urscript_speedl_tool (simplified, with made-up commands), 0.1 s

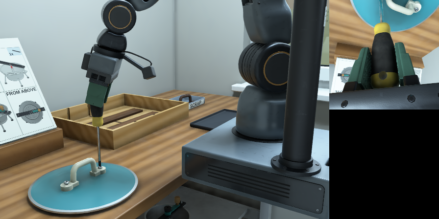R -155 166 753, -30 95 2, -4 0 -100, 32. Base. Camera 368, 0 25 97, 100 1 0

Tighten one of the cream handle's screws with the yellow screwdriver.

speedl(in_tool([0.004, 0.003, 0.017, 0.06, 0.00, 0.20]), a=5)
rq_move(196)
set_base([0.000, 0.000, 0.00])
